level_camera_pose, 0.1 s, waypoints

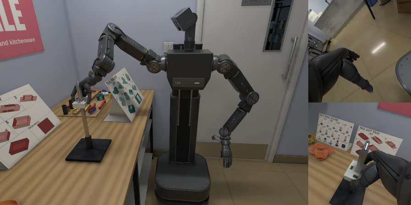R -330 316 761, -3 88 -47, -99 2 10, 52, tips 12 7 104, 18 72 105, 3 72 106, -8 34 56, -18 33 50. L 467 893 1022, 0 100 0, 10 0 99, 81, tips 13 10 103, 18 -89 104, 3 -90 105, -11 -90 102, -24 -88 86. Base. Camera 1386, -1 39 92, 100 2 0
R417579440497588453401502510052t500500500i500500500m500500500r500500500l500500500 L617723505500600500510500599081t500500500i500500500m500500500r500500500l500500500 B500500500

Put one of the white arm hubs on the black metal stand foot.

R418594440497589454400502509037t500508500i499492500m501495499r500499500l501500500
